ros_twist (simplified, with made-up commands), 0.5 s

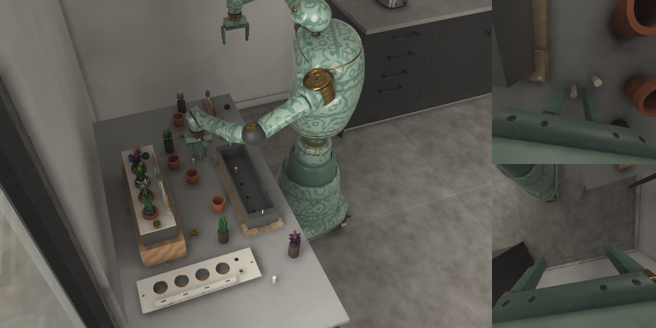R 398 -386 223, 0 0 -100, 95 30 0, 110. L 551 239 28, -1 2 -100, 98 20 -1, 34. Base. Camera 353 1646 1438, 0 -69 -72, -100 0 0

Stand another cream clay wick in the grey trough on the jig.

right_twist: {linear: {x: 0.000, y: 0.000, z: 0.000}, angular: {x: 0.00, y: 0.00, z: 0.00}}
right_gripper: {position: 0.110}
left_twist: {linear: {x: 0.000, y: 0.000, z: 0.005}, angular: {x: 0.00, y: 0.00, z: 0.00}}
left_gripper: {position: 0.000}
cmd_vel: {linear: {x: 0.000, y: 0.000}, angular: {z: 0.000}}
